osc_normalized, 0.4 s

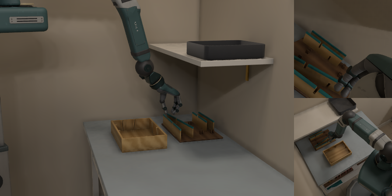R 647 -119 923, 7 10 -99, 93 -38 3, 15, tips 15 33 124, 23 62 125, 6 62 125. Base. Camera -367 -1379 1350, 56 79 -22, 82 -58 0

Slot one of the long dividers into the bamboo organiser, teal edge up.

[0.160, 0.065, -0.078, 0.022, 0.036, 0.035, 0.66, 0.000, 0.000, 0.000, 0.000, 0.000, 0.000, 0.000, 0.000, 0.000, 0.000, 0.000, 0.000]
